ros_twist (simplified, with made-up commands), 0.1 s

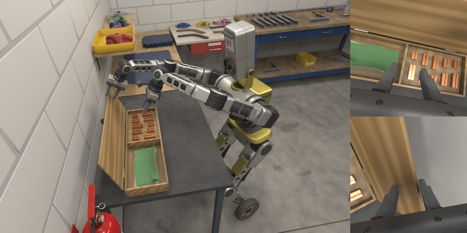R 676 -389 1075, 52 -16 -84, 80 -24 55, 40. L 551 -124 1107, 48 -15 -87, -29 -96 0, 44. Base. Camera 781 819 1793, -31 -72 -62, -90 43 -5

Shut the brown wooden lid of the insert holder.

right_twist: {linear: {x: -0.021, y: 0.006, z: 0.010}, angular: {x: 0.00, y: 0.00, z: 0.00}}
right_gripper: {position: 0.039}
left_twist: {linear: {x: 0.000, y: 0.000, z: 0.000}, angular: {x: 0.00, y: 0.00, z: 0.00}}
left_gripper: {position: 0.044}
cmd_vel: {linear: {x: 0.000, y: 0.000}, angular: {z: 0.00}}
